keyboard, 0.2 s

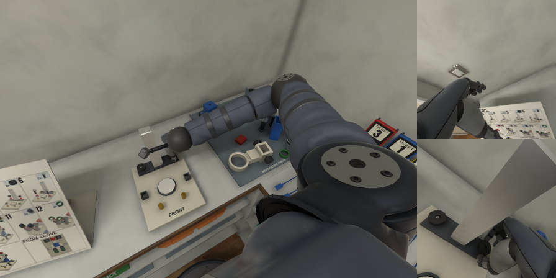R -141 596 416, -1 100 -1, -45 0 89, 18, tips 15 24 124, 15 70 125, 7 45 69, -10 42 62, -22 41 56. L -475 201 176, 0 100 0, 65 0 -76, 96, tips 15 12 123, 21 -106 124, 4 -106 125, -13 -107 122, -28 -104 102. Base. Head -40 50. Camera 644, 0 77 64, 100 0 0

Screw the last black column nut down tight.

R> z2 thumb -8 1 0 index 8 -2 0
